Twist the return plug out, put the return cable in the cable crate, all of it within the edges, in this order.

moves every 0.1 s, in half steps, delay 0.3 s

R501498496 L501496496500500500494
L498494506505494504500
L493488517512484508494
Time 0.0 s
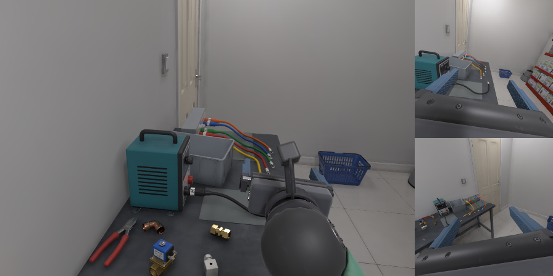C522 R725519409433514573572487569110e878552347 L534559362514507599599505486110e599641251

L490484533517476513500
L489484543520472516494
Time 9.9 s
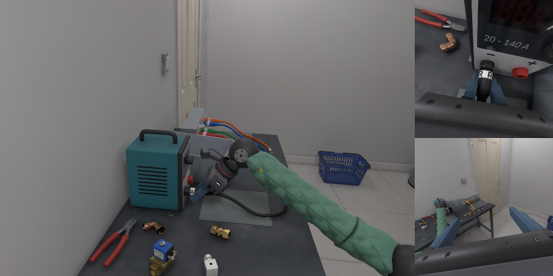C522 R725519409433514573572487569110e878551347 L492624432434574513511493599024e629632372

L502490501550498494500e494540438
Le497516474
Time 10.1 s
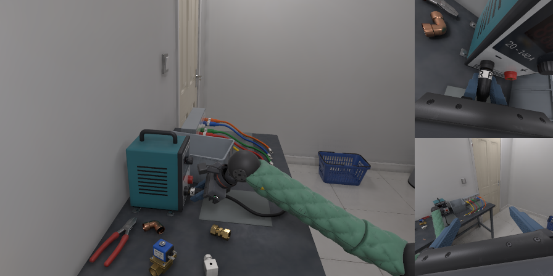C522 R725519409433514573572487569110e878552347 L492623434438566543511453588024e636632374

R503498497
L505496497
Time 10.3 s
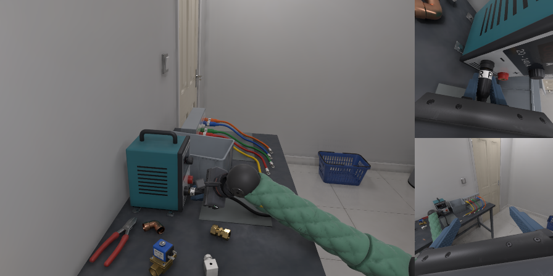C522 R725519410433514573572487569110e878552347 L492623435440554558509432573024e636637368

hold
Le515486525
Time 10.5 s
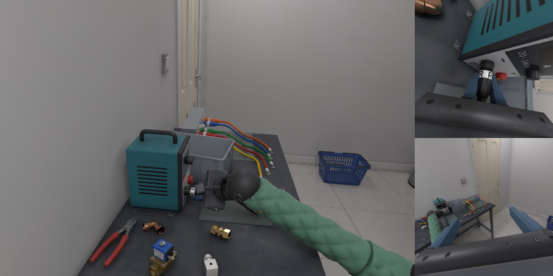C522 R725519409433514573572487569110e878551347 L492623435440553560509429570024e636639364

L503496497e527474548
Le532464560
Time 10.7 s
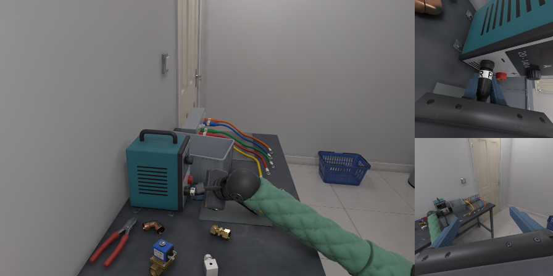C522 R725519410433514573572487569110e878552347 L492623435440553560509429570024e636639364

Le532460562
Le530458561
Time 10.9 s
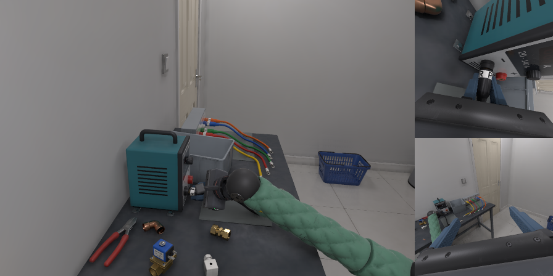C522 R724519409433514573572487569110e878552347 L492623435440553560508429570024e636639365

Le522468544
hold
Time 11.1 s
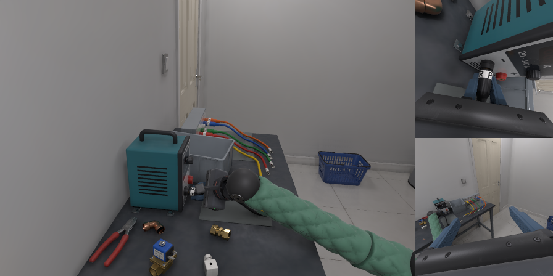C522 R725519409433514573572487569110e878552347 L492623435440553560508429570024e639636371

hold
hold
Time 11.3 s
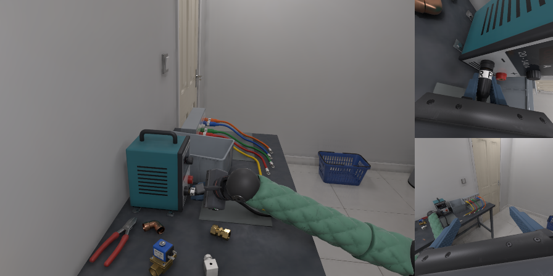C522 R725519410433514573572487569110e878552347 L492623435440553560509429570024e642632377

R501498496 L504496495
hold
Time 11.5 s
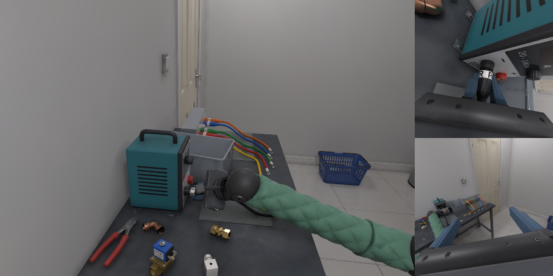C522 R725519410433514573572487569110e878551347 L492623435440553560508429570024e643630379

L503496497501500498516
hold
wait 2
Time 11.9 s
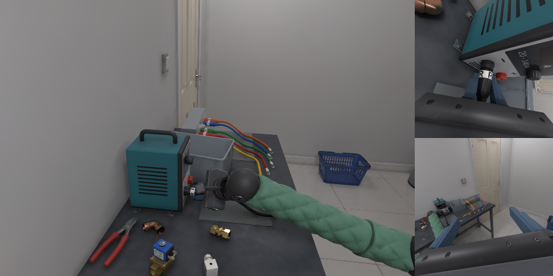C522 R724519409433514573572487569110e878552347 L492623435440552560509429570024e643630379

hold
L501496496493498502500e494512486
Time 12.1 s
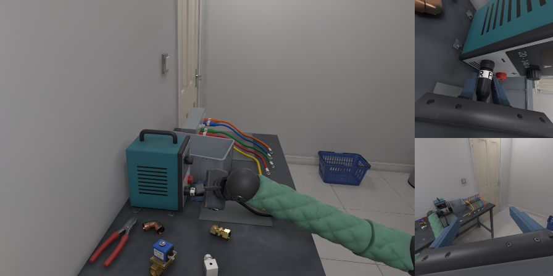C522 R725519409433514573572487569110e878552347 L492623435440553560508429570040e643630379

L502496494485500502500e481526465
L502498494474500503500e467534450
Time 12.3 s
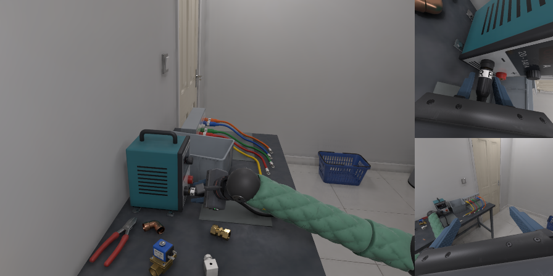C522 R725519409433514573572487569110e878552347 L492623435440553560508429570040e643630379

L500498494468500503500e459530448
L502498492465500504500e453528446
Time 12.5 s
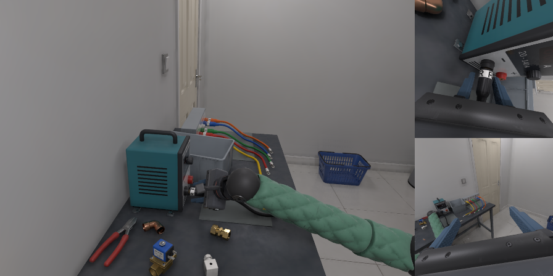C522 R725519409433514573572487569110e878552347 L492623435440554559508430571040e642630378

L502496492465500504500e447524447
L502498494465500504500e443522447
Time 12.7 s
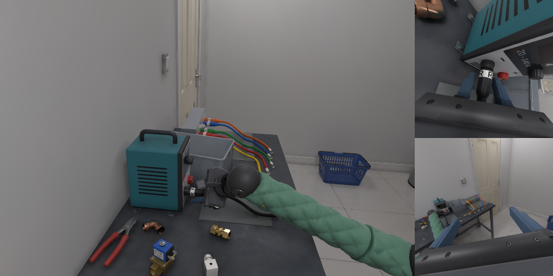C522 R724519409433514573572487569110e878552347 L492623434439558554509437577040e639634373

L502496494463500504500e438516450
L502496492463502504500
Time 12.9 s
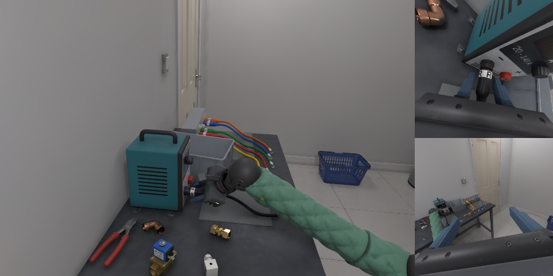C522 R724519409433514573572487569110e878552347 L492623434438563546509447584040e634637367

L502496492465502504500
L502496492465500504500
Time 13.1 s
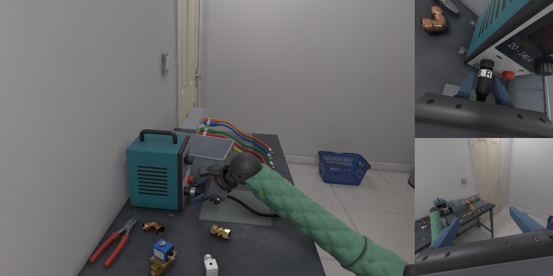C522 R725519409433514573572487569110e878552347 L492623433437568538510458590040e628639361

L504494493465500504500
R503496497 L502492492463500504500
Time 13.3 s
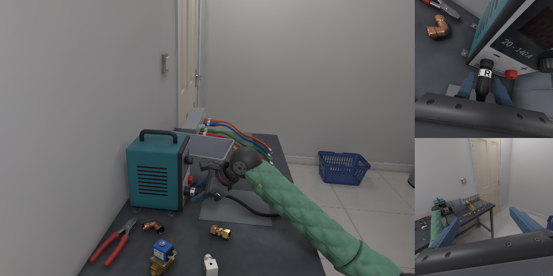C522 R725519409433514573572487569110e878552347 L493623433436571531510468594040e622641357

L501494490463500504500
L500494492470500503500
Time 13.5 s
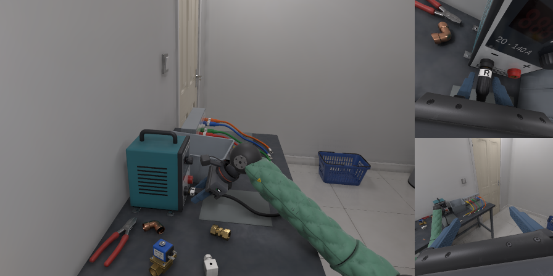C522 R724519409433514573572487569110e878552347 L493623432435573522511480597040e619640356

L501496498500500500500
hold
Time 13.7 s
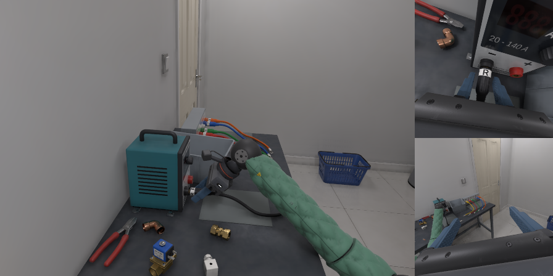C522 R725519409433514573572487569110e878552347 L493623432434574510511496599040e616639355

L502498499
hold
